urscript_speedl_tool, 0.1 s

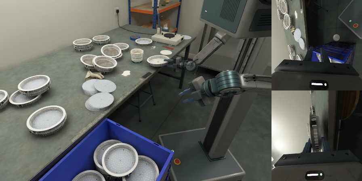R 235 608 1202, -83 12 55, 10 99 -7, 32. L 215 471 588, -51 71 49, 51 71 -49, 26. Camera 1412, 0 59 81, 100 1 0

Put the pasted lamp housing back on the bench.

speedl(in_tool([0.043, 0.053, 0.042, 0.24, -0.04, 0.02]), a=5) # right
rq_move(209) # right
speedl(in_tool([0.000, 0.000, 0.000, 0.00, 0.00, 0.00]), a=5) # left
rq_move(194) # left
